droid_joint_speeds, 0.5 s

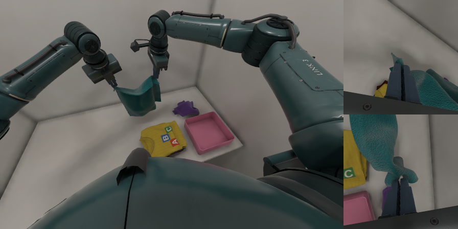R joints 99 20 -95 71 93 -76 -49, 597 -65 1105, 23 13 -96, 95 17 25, 2. L joints 78 27 -66 89 60 -96 -101, 580 126 1103, 38 1 -92, 40 -90 16, 2. Torso joints 477. Base. Head -14 50. Camera 104 -19 1401, 62 -16 -77, -24 -97 0

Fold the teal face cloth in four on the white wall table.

[0.00, 0.00, 0.00, 0.00, 0.00, 0.00, 0.00, 1.00, 0.00, 0.00, 0.00, 0.00, 0.00, 0.00, 0.00, 1.00, 0.000, 0.000, 0.000, 0.000, 0.00, 0.00]
